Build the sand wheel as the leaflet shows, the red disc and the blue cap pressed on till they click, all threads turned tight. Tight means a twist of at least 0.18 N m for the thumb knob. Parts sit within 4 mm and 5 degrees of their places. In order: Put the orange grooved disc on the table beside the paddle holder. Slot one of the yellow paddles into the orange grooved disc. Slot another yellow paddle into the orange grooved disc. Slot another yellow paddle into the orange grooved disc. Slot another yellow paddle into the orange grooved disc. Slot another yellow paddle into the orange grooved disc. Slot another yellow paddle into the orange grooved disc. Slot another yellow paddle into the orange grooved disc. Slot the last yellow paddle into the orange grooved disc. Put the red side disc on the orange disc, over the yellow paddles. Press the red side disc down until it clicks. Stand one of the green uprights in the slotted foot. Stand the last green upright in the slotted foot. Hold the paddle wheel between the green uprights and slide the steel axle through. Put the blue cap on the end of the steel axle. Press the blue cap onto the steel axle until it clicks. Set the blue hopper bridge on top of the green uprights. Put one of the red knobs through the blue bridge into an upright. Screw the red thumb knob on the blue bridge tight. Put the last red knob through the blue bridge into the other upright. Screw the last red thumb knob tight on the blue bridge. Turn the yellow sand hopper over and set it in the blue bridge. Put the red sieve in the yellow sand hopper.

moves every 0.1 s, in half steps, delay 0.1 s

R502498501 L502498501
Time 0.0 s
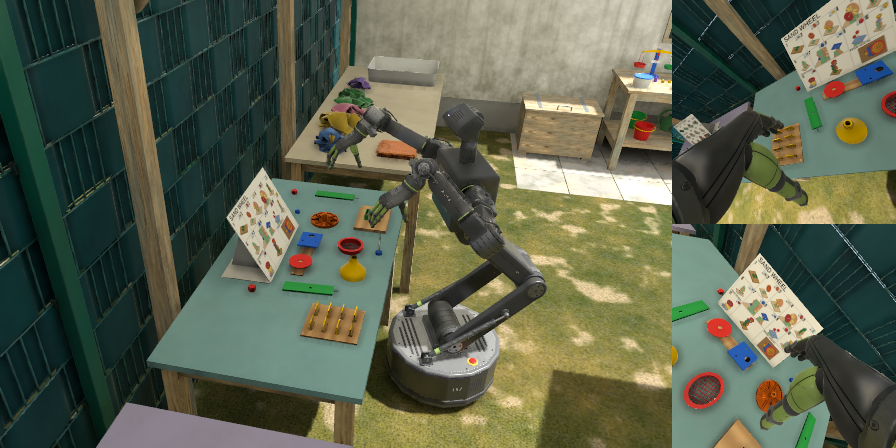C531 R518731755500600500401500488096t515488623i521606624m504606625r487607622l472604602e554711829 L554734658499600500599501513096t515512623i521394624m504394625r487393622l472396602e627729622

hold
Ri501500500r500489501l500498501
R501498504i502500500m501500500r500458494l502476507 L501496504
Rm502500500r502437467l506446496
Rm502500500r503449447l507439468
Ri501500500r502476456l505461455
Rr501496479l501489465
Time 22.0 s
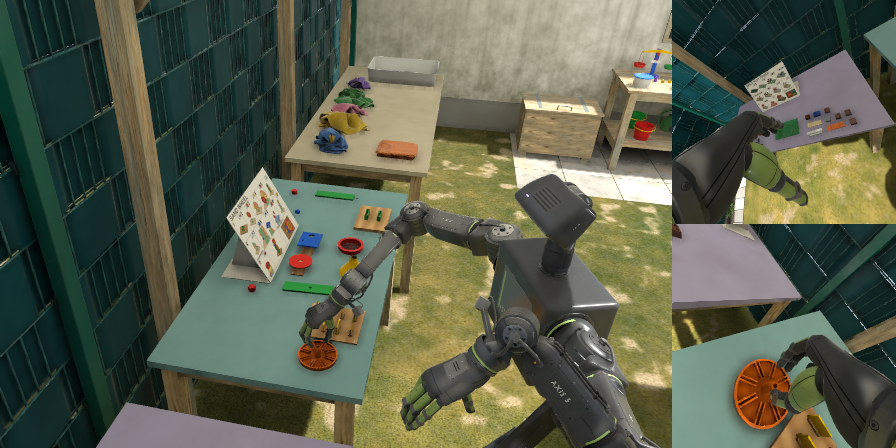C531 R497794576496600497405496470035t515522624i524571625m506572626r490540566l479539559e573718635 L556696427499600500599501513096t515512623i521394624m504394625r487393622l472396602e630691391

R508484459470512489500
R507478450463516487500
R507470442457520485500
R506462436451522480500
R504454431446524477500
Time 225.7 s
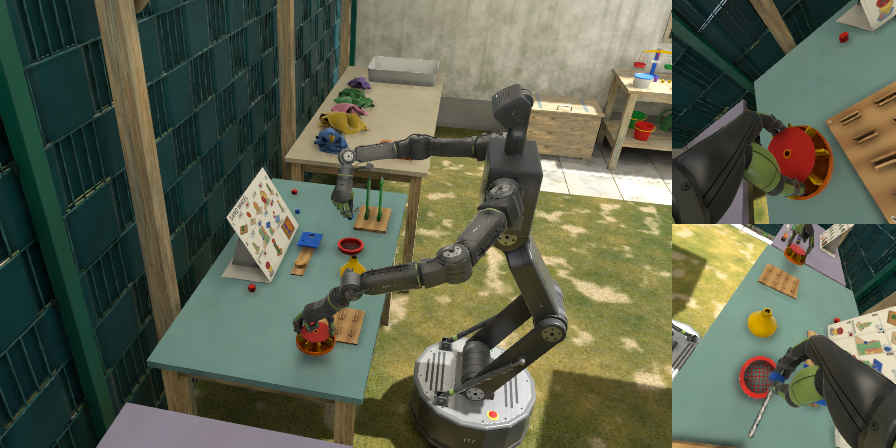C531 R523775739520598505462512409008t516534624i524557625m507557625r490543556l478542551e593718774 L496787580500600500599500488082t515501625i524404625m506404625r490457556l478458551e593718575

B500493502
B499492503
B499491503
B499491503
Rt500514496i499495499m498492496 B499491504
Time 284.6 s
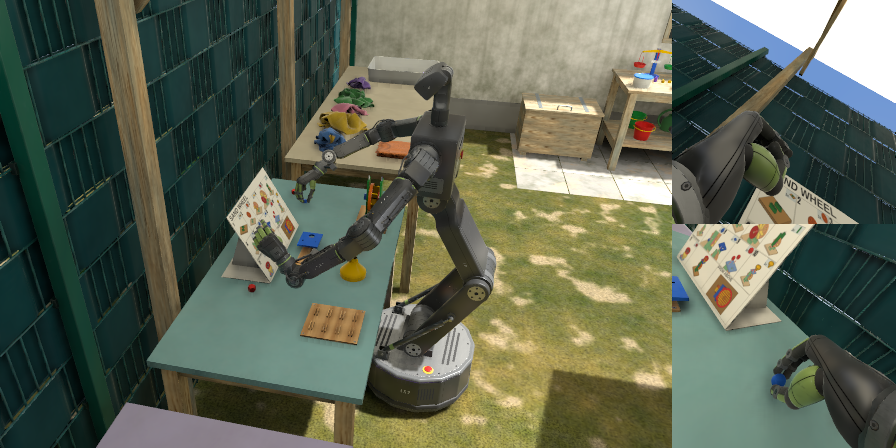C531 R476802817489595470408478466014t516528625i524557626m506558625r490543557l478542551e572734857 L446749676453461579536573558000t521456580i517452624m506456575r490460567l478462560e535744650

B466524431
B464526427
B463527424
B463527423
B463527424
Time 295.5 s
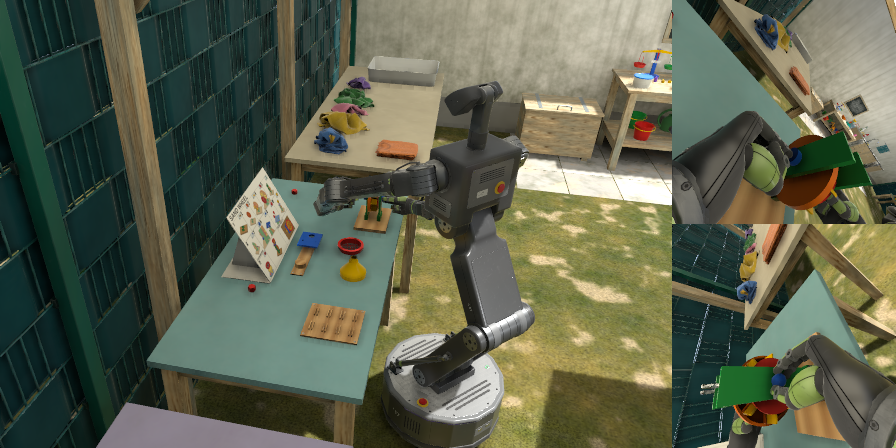C531 R563785789403497523519550584015t515527625i525557627m506559626r490542557l479542551e674768778 L537785792597511522525477406000t521456580i517453624m506456575r490460567l478462560e511731700

Rt500495500i500505500m500505500
Rt500491499i499516499m500512500r500499502l500499501 L502498499i500499500
R504496499t500496500i499512499m500510500r500498506l501498505 L500498500
R517496495t500500499l500499504
R531498494t500503500i500501500l500499503
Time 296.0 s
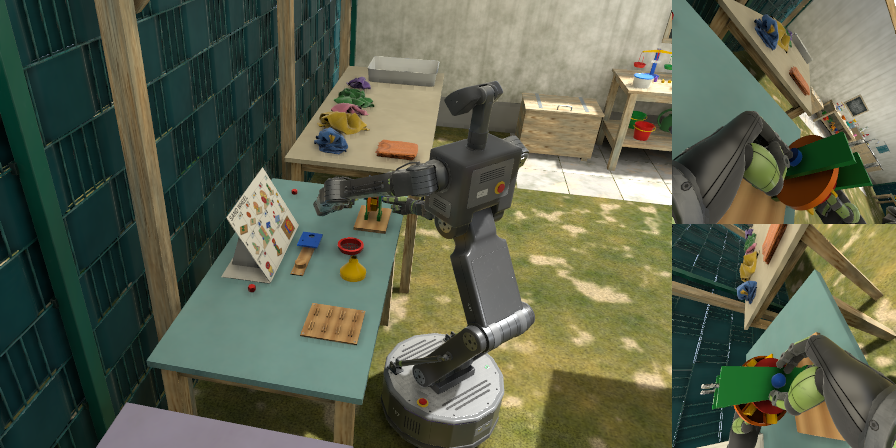C531 R564785789403497523519550584035t515520625i524571626m506570626r490541561l479540554e674768778 L537785792597511522524477406000t521456580i518454624m506456575r490460567l478462560e511731700

R537498492r500500502l500500502e528494505 Li500498501
R535498491i500499500r500500502e526492505
R521498494r500500502l500500502
Rr500500502l500500502
R502498499r500500502
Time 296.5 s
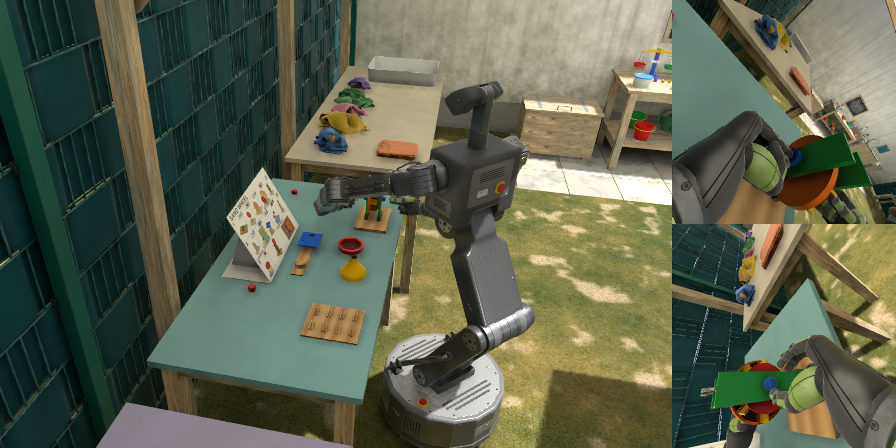C531 R571785787403497523519550584033t515523625i524571626m506571626r490540564l478540558e681767779 L537785792597511522525477406000t521456580i518452624m506456575r490460567l478462560e511731700

hold
Rl500499501
hold
L502496499
Rl501500500
L504496499
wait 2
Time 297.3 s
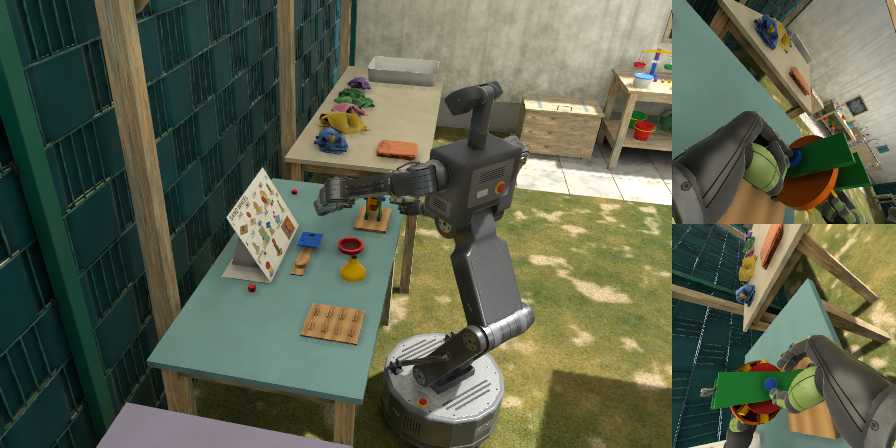C531 R571785787403497523519550584033t515523625i524571626m506571626r490540566l479539559e681767779 L537785792597511522524477406000t521456580i518452625m506456575r490460567l478462560e511731700

hold
Rt504502500i500504500
Rt527514498i502523500m500512503r500499505l500500501
Rt547535486i502545492m500542501r498509534l500500514
Rt547553469i503562475m499562490r494551554l493521540
Rt522561457i501545476m498561478r493595532l482562538
Rt495551460m498537481r495589501l481577514
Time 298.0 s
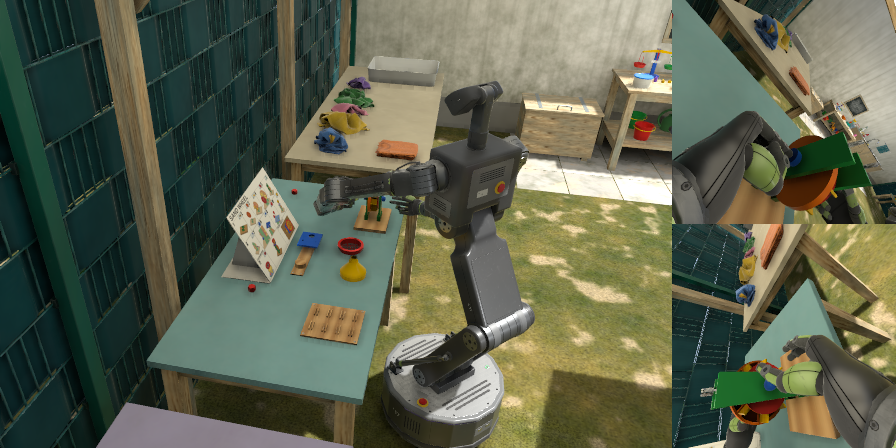C531 R571785787403497523519550584045t562553613i526615618m506611628r488549602l479540577e681767779 L537785792597511522525477406000t521456580i518452625m506456575r490460567l478462560e511731700

Rt485530477i500509491m499516488l485560488
Rt490512491i500506494m500509492r500515489l497525486
Rt494503499m500506493r499508493l501508493
R498498501504504499500r499506495l501505495
R490496503509510495500r499505495
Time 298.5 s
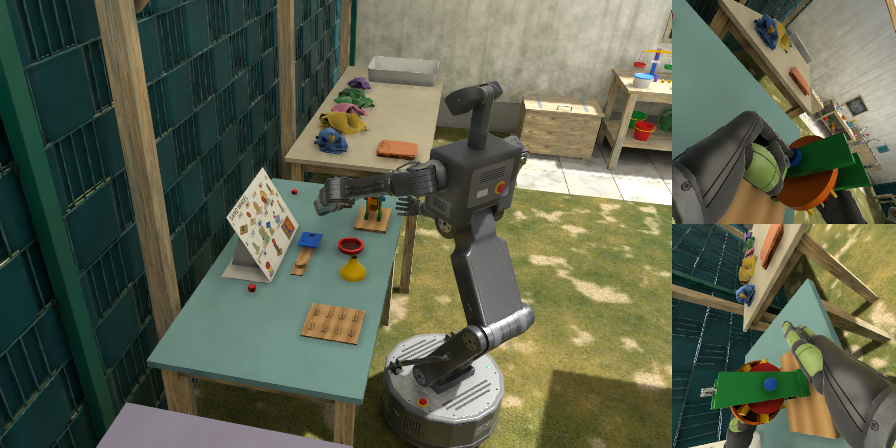C531 R571785787403497523519550584029t558603574i527643597m504652604r483639603l460618590e681767779 L537785792597511522525477406000t521456580i518452625m506456575r490460567l478462560e511731700

R475494507516518491500 L504498499500502500500
R462492512528528488500l500501499
R452490515535536484500
R446488515539540483500e383512459 Li499500500
R448490514535538484500e386500460
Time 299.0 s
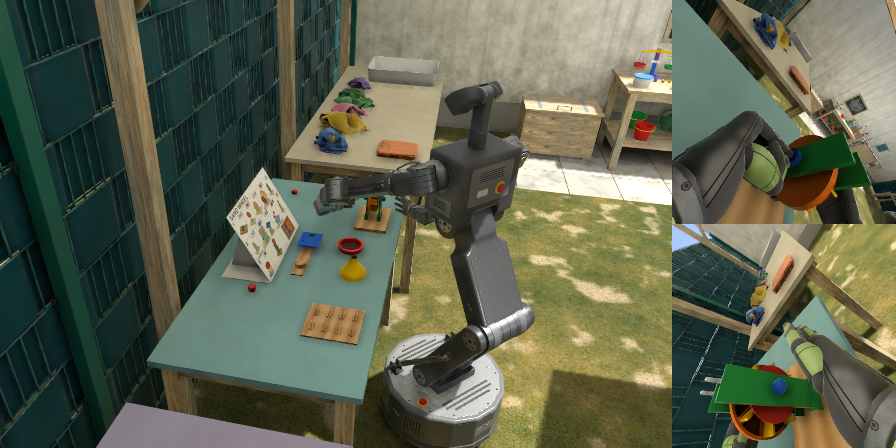C531 R563784791409499542540530587029t555604574i527643597m504653602r482644598l460623585e665772772 L537785792597511522524477406000t521456580i518452625m506456575r490460567l478462560e511731701

R452492513529532486500
R461494510522524490500
R469494508513514494500e442484484
R479496508e461484500
R489498505e477486506
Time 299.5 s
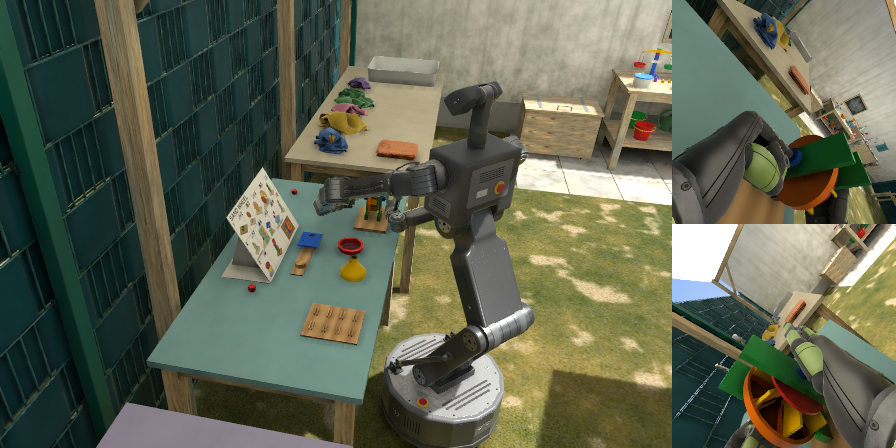C531 R551782795423495564564503577030t555604574i527643597m504653602r482644598l460623585e641770763 L537785792597511522524477406000t521456580i517452625m506456575r490460567l478462560e511731700

R494500502500500500500e486492504 L504496499
L506496498
R498498499 L508498498
R498498501 L510498497
R496498501 L512498497
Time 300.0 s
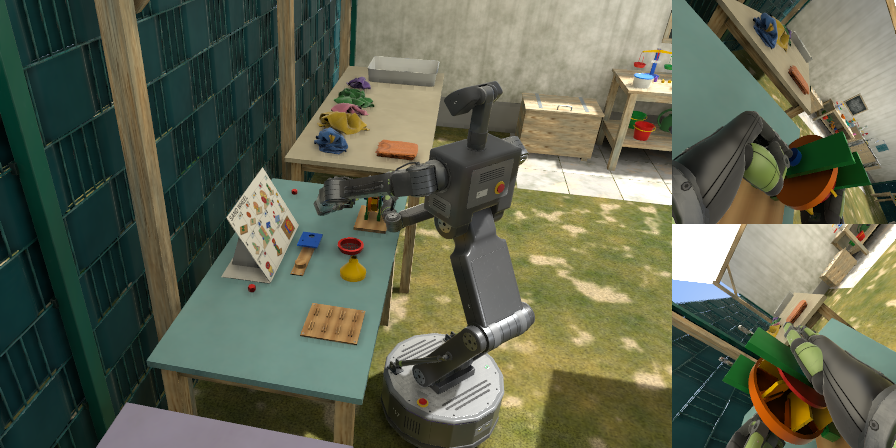C531 R548782795424495564564503577030t555604574i527643597m504653602r482644598l460623585e637768764 L538785792597511522524477406000t521456580i517452625m506456575r490460567l478462560e511731700

R496498501 L514496496
R496498501 L516498498
R494496502 L520498497
R492496502 L522498496i500502499
L522500498i501503499
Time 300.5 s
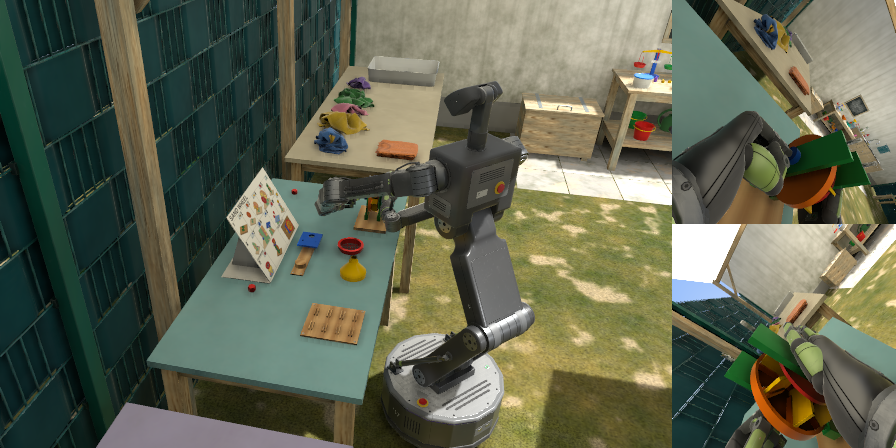C531 R547782795424495564564503576030t555604574i527643597m504653602r482644598l460623585e636768764 L538785792597511523525477406000t521456580i517450625m506456575r490460567l478462560e510730699

R493496504 L524500498
R493496504 Li501504499e502496508
hold
hold
L522502498i501508497
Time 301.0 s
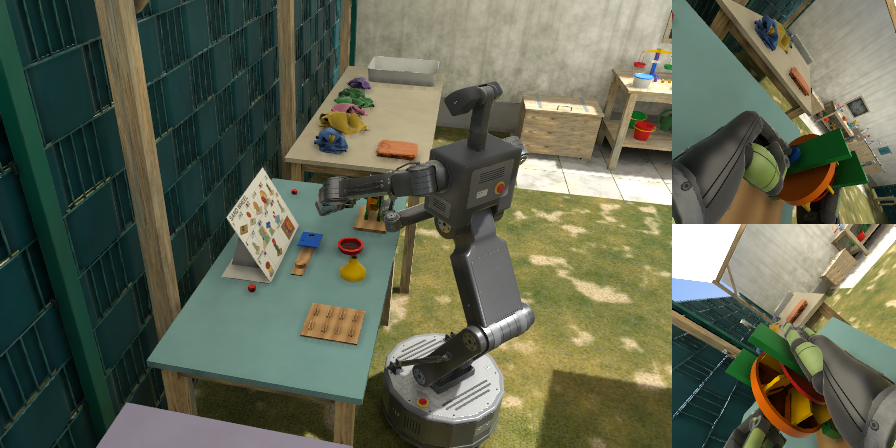C531 R547782795424496564564503577030t555604574i527643597m504653602r482644598l460623585e636768763 L538785792597511524526477406000t521456580i517447626m506456575r490460567l478462560e510729699

Li501509497
hold
Li502511496
L526502495i501508497
L528500495i501509497
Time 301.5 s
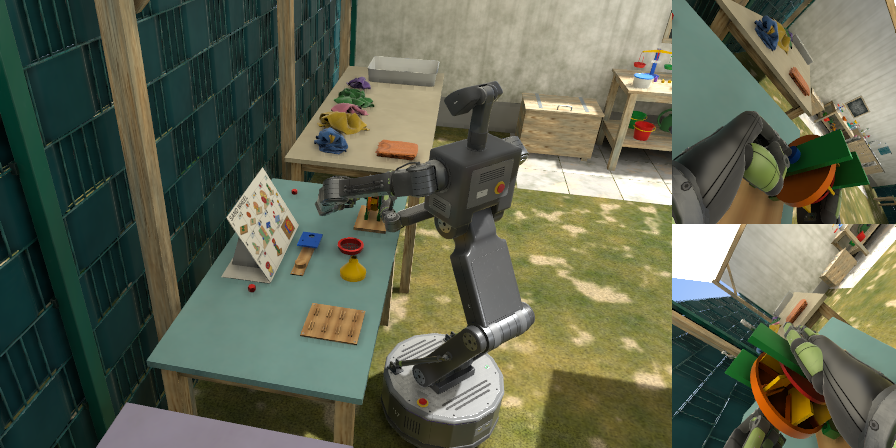C531 R547782796424496564564503577030t555604574i527643597m504653602r482644598l460623585e636768763 L538785792596511524526477406000t521456580i517449626m506456575r490460567l478462560e510730699

R490494503 L529500494
L532502496i502512496
R489494505 L534502495
L538502494i502512496
R486494504 L540500494
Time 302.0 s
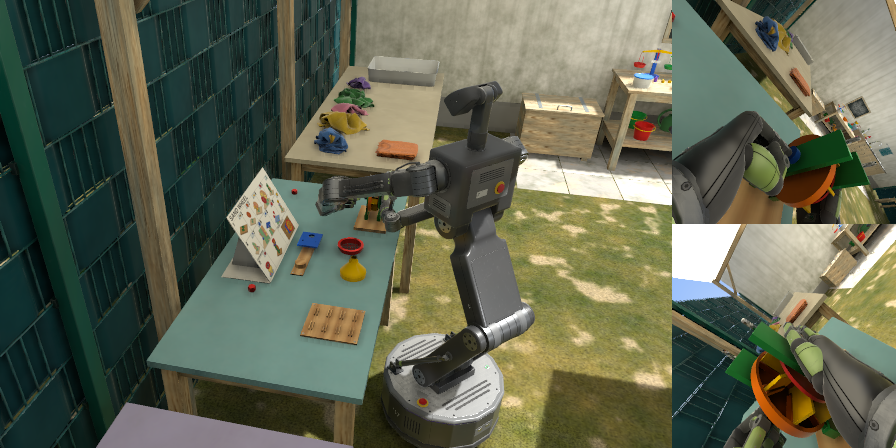C531 R547782796424496564564502576030t555604574i527643597m504653602r482644598l460623585e636768763 L539785792596512524527477406000t521456580i517449625m506456575r490460567l478462560e510729699

L540502494
L540502494i502512496
L542502493
hold
L540502494
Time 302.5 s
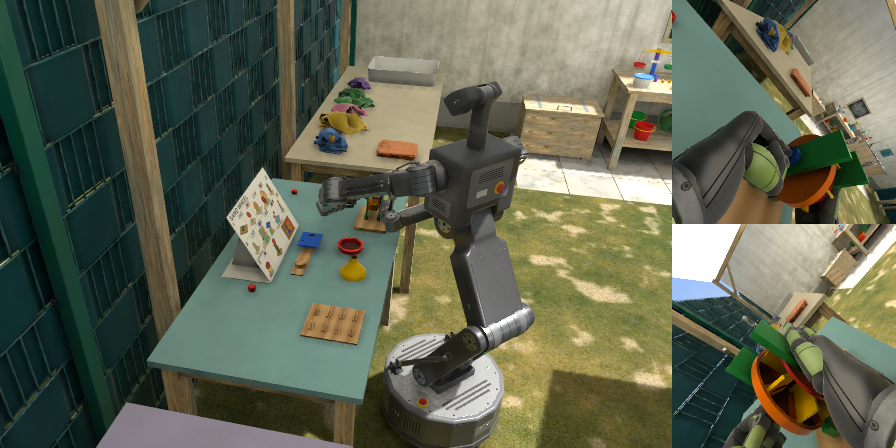C531 R547783795424496564564502576030t555604574i527643597m504653602r482644598l460623585e636768763 L539784792596512525527477406000t521456580i517450625m506456575r490460567l478462560e509729698

L536504495i502514495
R491492505 L532504496
R495492503 L526502497
R499494504 L520502497i502511496
R501494502 L512500497500506500500i502510496
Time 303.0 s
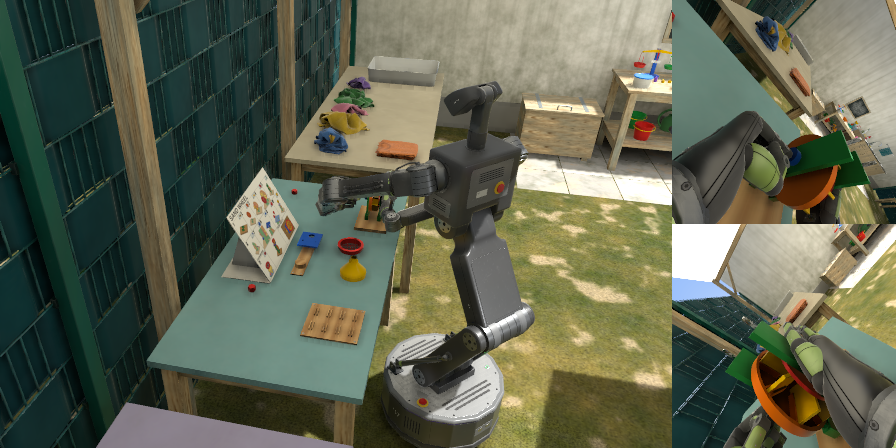C531 R547782795424496564564503577030t555604574i527643597m504653602r482644598l460623585e636768763 L539785792596512524526477406000t521456580i517454624m506456575r490460567l478462560e510730699

R504494501 L506500498i502510496
R506496500 L502498499i502510496
R508496500 L498498501
L494498502
R510498499 L492498502i500501499
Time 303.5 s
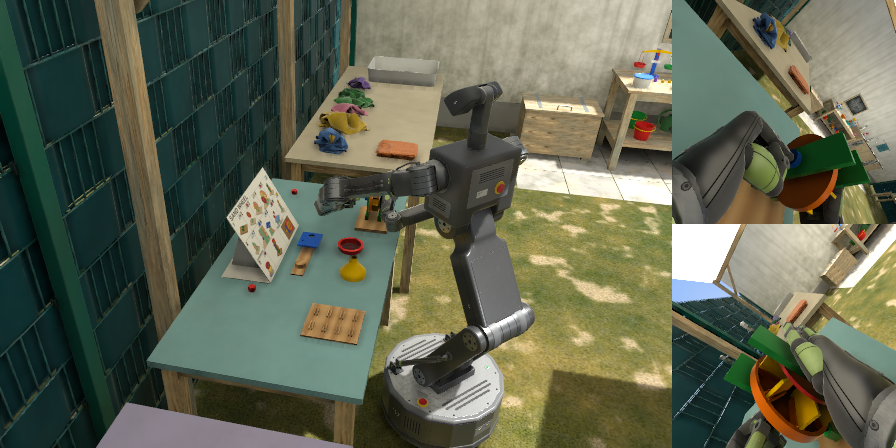C531 R548782795423495564564503577030t555604574i527643597m504653602r482644598l460623585e637768764 L538785792597511522524477406000t521457581i518459622m506456575r490460567l478462560e510730700

R515498496 L486498504i500498501
R523498494496498501500 L483496505i499497501
R535498491493492504500e537506521 L482496503i499496502
R545502490485484506500 L486496502i500497501
R548504487475474509500 Li500498501
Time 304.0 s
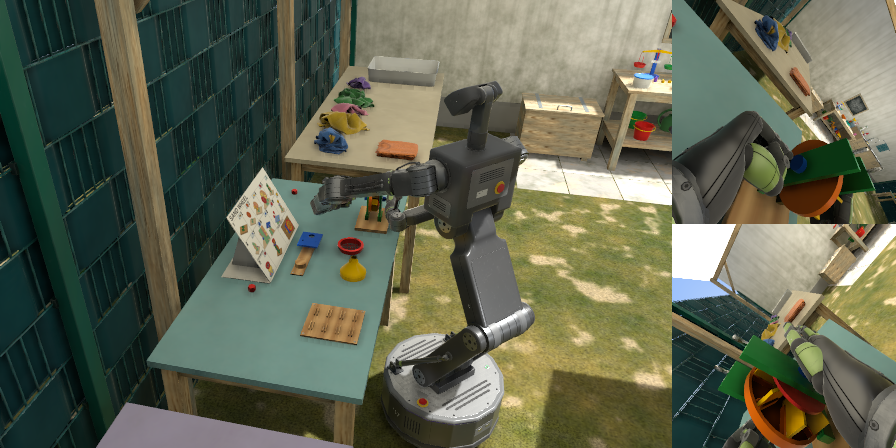C531 R553782794422496562562506578030t555604574i527643597m504653602r482644598l460623585e643770766 L533785793597511522524477406000t521456580i518456623m506456575r490460567l478462560e512731703

R549504483470468512500 Li499497501
R549502483467464515500
R545504484466464513500e593484545
R541504485466464513500e584474544 L502498499
R534504487472470512500
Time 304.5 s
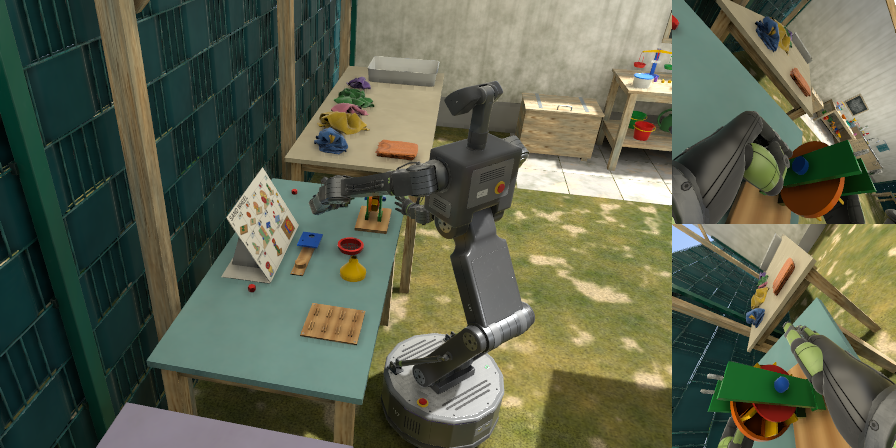C531 R565784789407501537535535587030t555604574i527643597m504653602r482644598l460623585e667769777 L533785793597512522524477406000t521456580i517452625m506456575r490460567l478462560e512731703

R527502491481480507500
R515500494491488505500
hold
R502498499
R502498499500500500500
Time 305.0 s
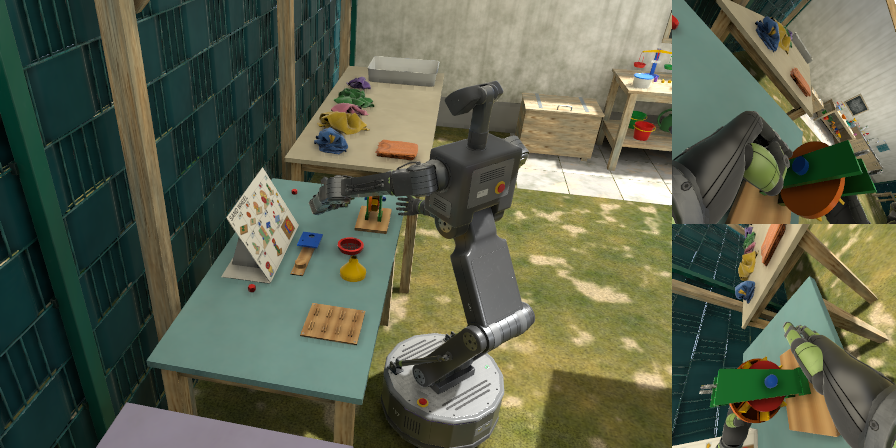C531 R570785786402499521518550585030t555604574i527643597m504653602r482644598l460623585e679765782 L533785793597512522524477406000t521456580i517452625m506456575r490460567l478462560e512731703

hold
Rt503499501i500499502m500500501
Rt519481511i499491510m501494506r501492508l500499502
Rt521453530i498477520m501479517r503452523l502481514
Rt500425543i498468523m502465520r506409504l511438514
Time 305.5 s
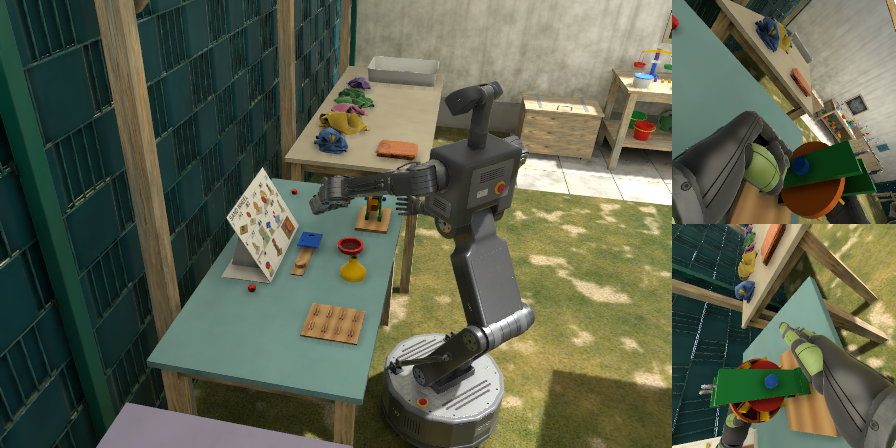C531 R570785786402500521518550585034t566594581i526638603m505650606r483639603l460622586e680765782 L533785793597512522524477406000t521456580i517452625m506456575r490460567l478462560e512731703

Rt457410540i499477515m501465516r507410465l517421485
Rt441427522i499483509m501474508r505446447l514441461
Rt458456504l511477464
Rt482480497
Rt491493498m500498500r500500496l502500494
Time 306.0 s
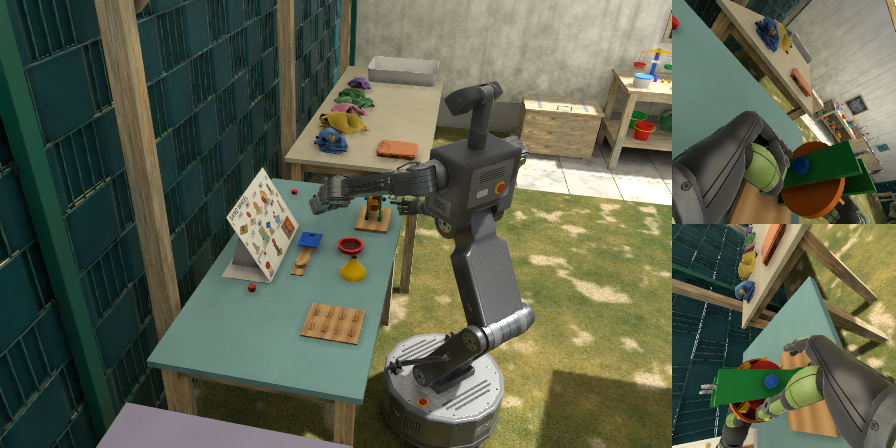C531 R570785786402500521518550585096t522492624i524606624m506608626r490540569l478539565e680765782 L533785793597512522524477406000t521456580i517452625m506456575r490460567l478462560e512731703

Rt494513500i500485501m500487499l501501496
R500498500t495512501m500487500
R496498499t498513500i500487500m500489500
R492498500499502498500t499512500i500489500m500488500
R492498500t500513500i500488500m500488500
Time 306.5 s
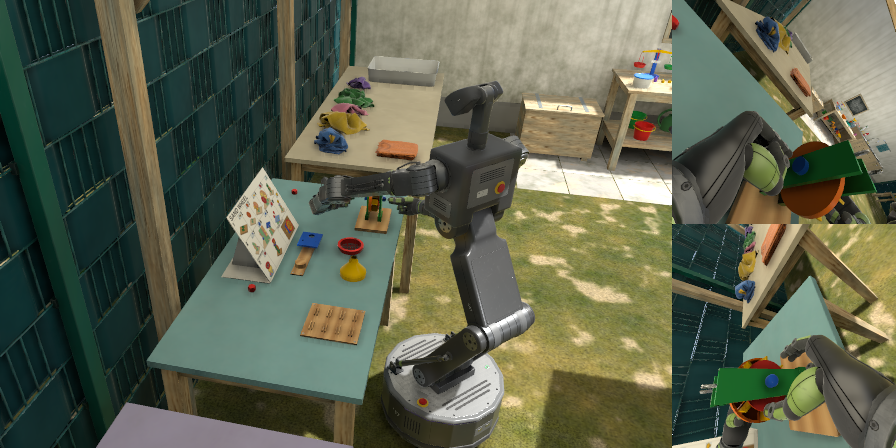C531 R569785786402500521518550585074t515502624i524590625m506594625r490540566l479539560e679765782 L533785793597512522524477406000t521456580i517452625m506456575r490460567l478462560e512731703

R492498500500502500500t500514500i500488500m500488500
R494498502500502500500t500512500i500488500m500488500
R496498501t500510500i500495500m500488500
R498498499t500503500i500495500m500495500
R499498498t500502500i500496500m500495500
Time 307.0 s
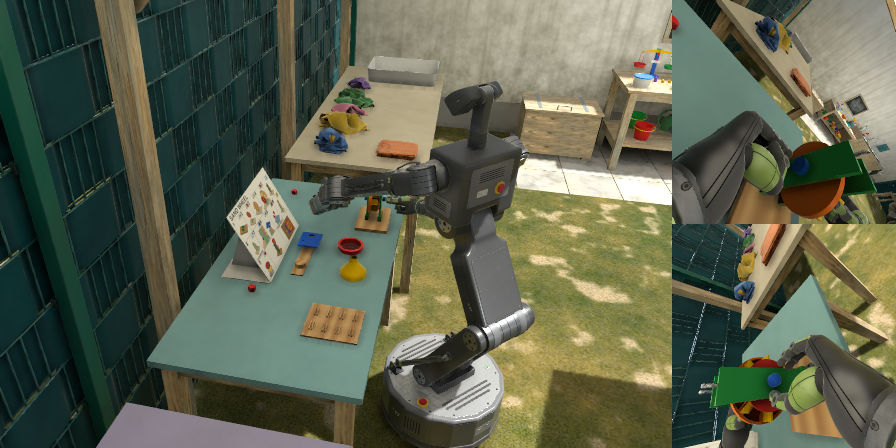C531 R567785787403501522520550584038t515521624i524574625m506574625r490540566l479539560e676766781 L533785793597512522524477406000t521456580i517452625m506456575r490460567l478462560e512731703

Rt500499500i500499500m500499500
Rt501507499i499496499m500495499r500500499l500500499
R498498501t500503500i500499500m500498500r500499500
R492498502t501509498i499494499m500495498r500500499l500500499
R488498501t500499500i500501500m500501500r500500501
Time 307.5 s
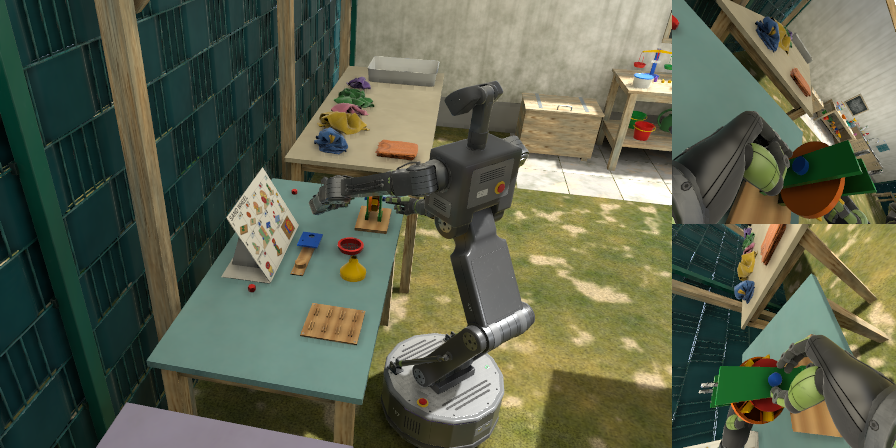C531 R566785787403501522520550584030t515525624i523569625m506570625r490540566l479539559e676766781 L533785793597512522524477406000t521456580i517452625m506456575r490460567l478462560e512731703

R486498502m500501500
R490498503m500502501l500500501
hold
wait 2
Rt500504500i500496500m500495500
hold
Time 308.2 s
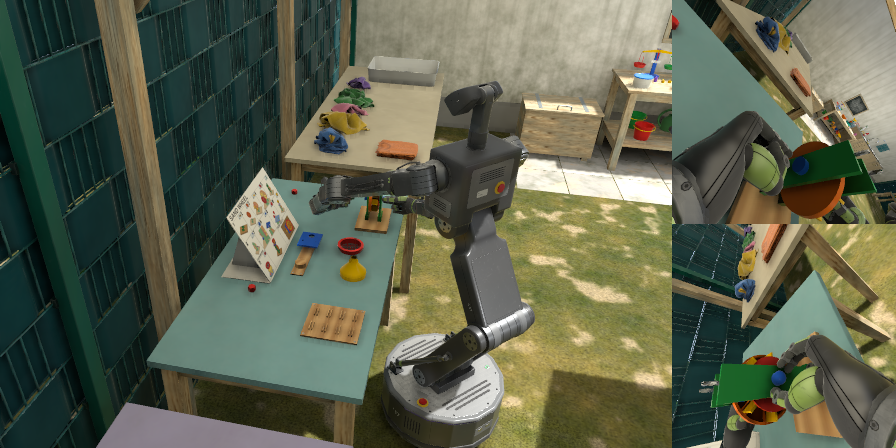C531 R563785788403501522520550584031t515524624i523570625m506570625r490540567l478539560e673766781 L533785793597512522524477406000t521456580i517452625m506456575r490460567l478462560e512731703

Rt500504500m500495500
Rt500503500i500496500m500495500
Rt500503500m500495500
Rt500503500i500496500m500495500
Rt500503500i500496500m500495500
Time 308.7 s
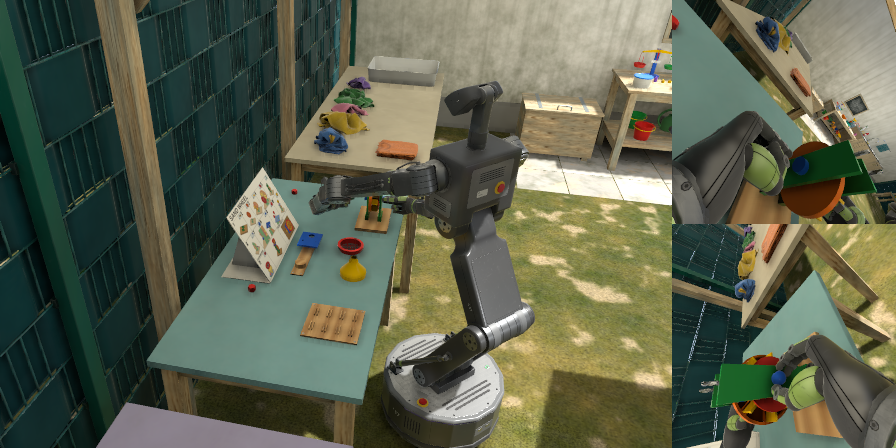C531 R563785788403501522520550584019t515529624i523564625m506562625r490540567l478539560e673766781 L533785793597512522524477406000t521456580i517452625m506456575r490460567l478462560e512731703

Rt500499500i500496500m500500499
Rt500501500i500501500m500499499
Rt500506499i500500499m500497499r500500499l501500499
Rt501510498i500498499m500495499r500500497l501500497
Rt500507498m500496499
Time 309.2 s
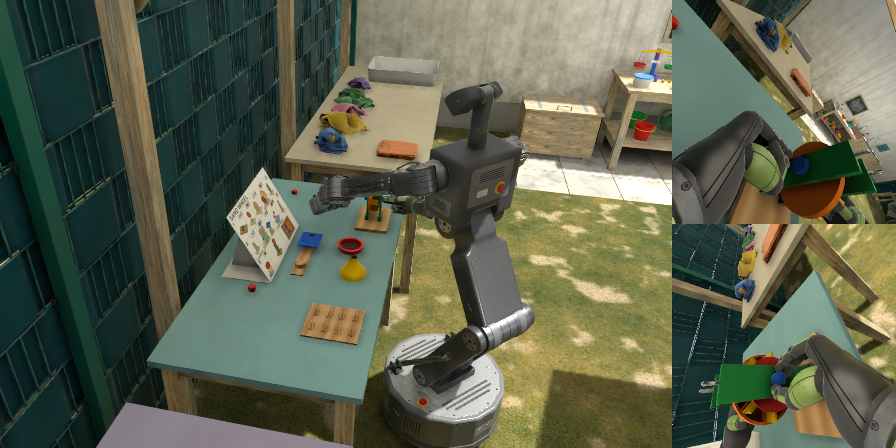C531 R563785788403501522520550584017t515529624i524563625m506560625r490540566l479539560e673766781 L533785793597512522524477406000t521456580i517452625m506456575r490460567l478462560e512731703

Ri499496499r500500497
Rr500500497l500500498
Rr500500497l500500498
Rt500507499r500500497l500500498
Rm500496499r500500497l500501498
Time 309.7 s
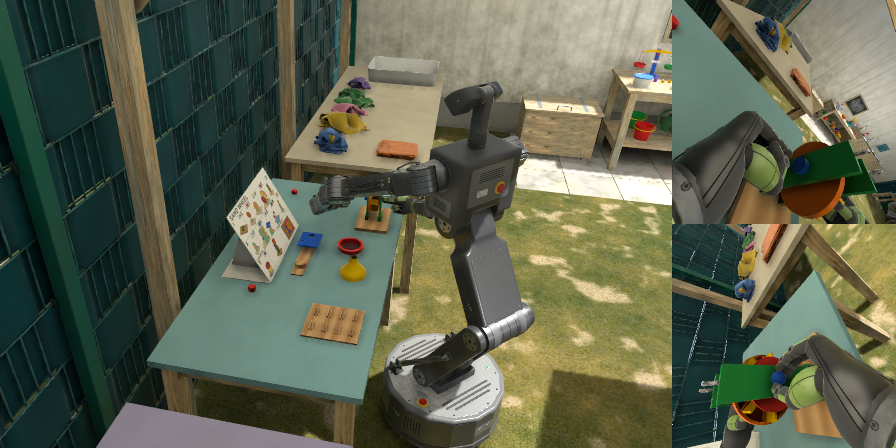C531 R563785788403501522520550584015t516530624i523562625m506560625r490540562l479540556e673766781 L533785793597512522524477406000t521456580i517452625m506456575r490460567l478462560e512731703

Rt500507498l500501498
Rr500501498l500501498
Rt500508498l500501498
R506498498r500501498
R508498498m499496498
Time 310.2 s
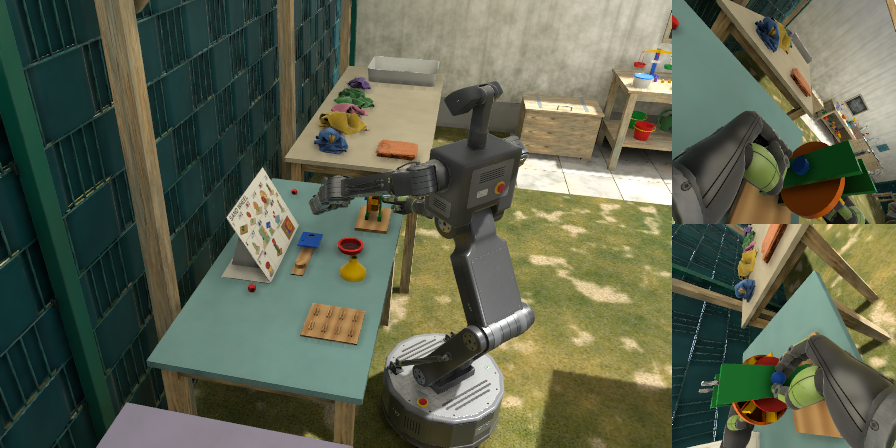C531 R563785788403501522520550584015t516531624i523562625m507560626r490541558l478541553e673766781 L533785793597511522524477406000t521456580i517452625m506456575r490460567l478462560e512731703

R508498498r499501499l500500499
Rm500495498r499501499
R503498497
hold
Rt500509497i500496499r500502499
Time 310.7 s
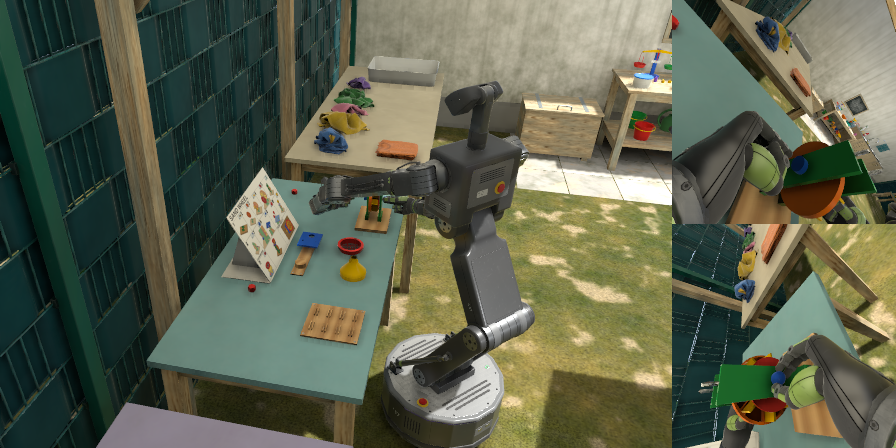C531 R564785787403501522520550584015t516531624i523562625m506559625r490542557l478541551e674766781 L533785793597512522524477406000t521456580i517452625m506456575r490460567l478462560e512731703

hold
hold
hold
hold
hold
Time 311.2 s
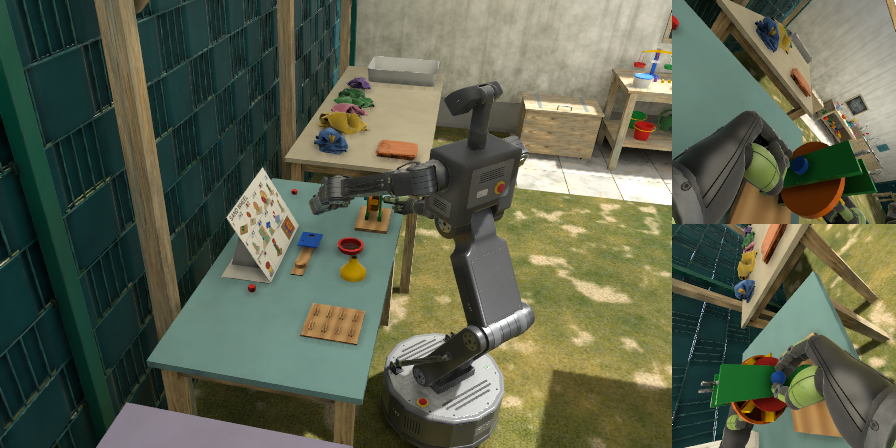C531 R564785787403501522520550584014t516531624i524562625m507559626r490543556l478541551e674766781 L533785793597512522524477406000t521456580i517452625m506456575r490460567l478462560e512731703

hold
hold
hold
hold
hold
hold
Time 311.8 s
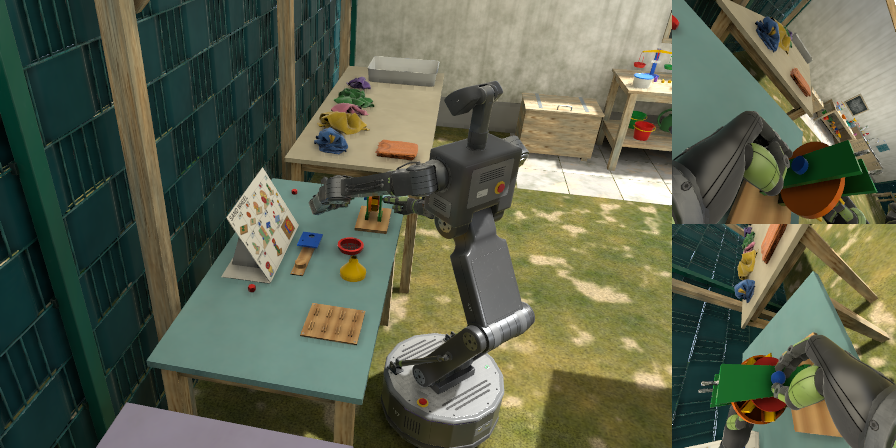C531 R564785787403501522520550584014t516531624i524562625m507559626r490543556l478541551e674766781 L533785793597512522524477406000t521456580i517452625m506456575r490460567l478462560e512731703

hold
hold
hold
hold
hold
